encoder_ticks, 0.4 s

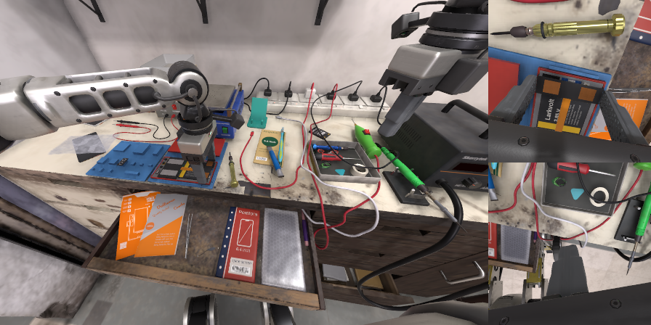R joints 139 70 -110 118 -64 105 39, 330 -300 271, 0 0 -100, 17 -98 0, 0. L joints 94 22 -91 97 -86 90 -31, 428 45 119, 0 0 -100, -96 27 1, 76. Torso joints 228. Base. Head -8 45. Camera 121 -11 431, 70 -10 -71, -14 -99 0
3628,2842,793,3390,1325,3245,2488,0,3117,2301,1008,3148,1068,3070,1691,76,228,0,0,2048,1957,2560

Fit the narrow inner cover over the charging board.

3627,2842,793,3390,1325,3245,2488,0,3113,2301,1005,3149,1064,3067,1691,73,228,0,0,2048,1957,2560
